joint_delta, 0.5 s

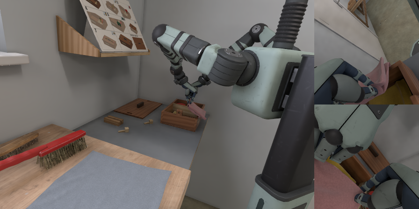R joints 126 -1 26 100 1 3 -34, 524 11 952, -1 -1 -100, 71 71 -1, 0, tips 12 31 104, 14 45 106, 5 38 52, -9 36 47. L joints 111 28 51 95 29 -42 -125, 446 75 955, 0 0 -100, 43 90 0, 0, tips 13 -36 105, 14 -48 106, 5 -38 53, -8 -36 47. Torso joints 774. Base. Camera -386 653 1259, 86 -39 -32, -38 -92 10

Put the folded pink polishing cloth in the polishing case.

R365432492323503476502500t502514495i502486494m500499501r500500500 L428472435362459450418501t501484494i502516494m500500500r500500500 B500500500
